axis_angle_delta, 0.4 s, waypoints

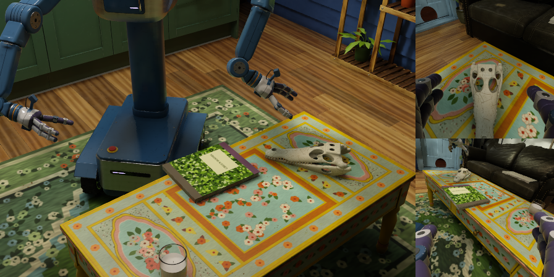R 621 -112 216, 2 96 -28, 96 5 26, 126, tips 0 -75 146, 12 74 147, -12 74 147. L 376 651 239, 3 83 -55, 100 -6 -3, 115, tips 0 67 145, 12 -66 147, -12 -66 147. Camera 1998 588 1181, -82 -12 -56, -15 99 1

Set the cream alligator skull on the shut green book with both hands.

right position: 0.1 0.1 -9.5; thumb: 0.0 0.0 0.0; index: 0.0 0.0 0.0; middle: 0.0 0.0 0.0
left position: 0.0 0.0 -9.4; gripper: 11.6; thumb: 0.0 0.0 0.0; index: 0.0 0.0 0.0; middle: 0.0 0.1 -0.1
